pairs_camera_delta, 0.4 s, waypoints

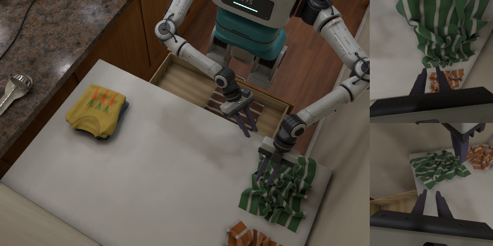R 268 35 1359, 46 79 40, -80 57 -22, 30. L 293 211 1246, -24 79 57, 88 43 -21, 30. Base. Camera 2121, 0 -44 -90

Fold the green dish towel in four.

R: position x=+58 y=+64 z=+17 rotation rx=-5.5 ry=+1.3 rz=+1.9 | L: position x=-50 y=+90 z=+33 rotation rx=-0.5 ry=-0.2 rz=+0.2 | base forward=+0 left=+0 turn_left=+0.0
